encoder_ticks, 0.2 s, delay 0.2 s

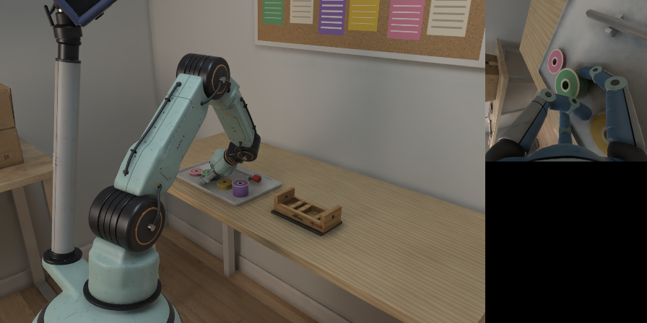R joints -17 31 102 76 49 47, 457 350 36, 1 81 -59, 0 -59 -81, 50, tips 0 28 102, 33 15 149, -33 14 149. Torso joints 144. Base. Camera -387 -740 629, 63 68 -37, 73 -68 -2
1854,2402,3206,2912,2606,2578,50,0,28,102,33,15,149,-33,14,149,144,0,0,2048

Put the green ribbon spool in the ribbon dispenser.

1853,2391,3206,2900,2604,2593,35,0,28,102,17,12,146,-17,12,146,144,0,0,2048
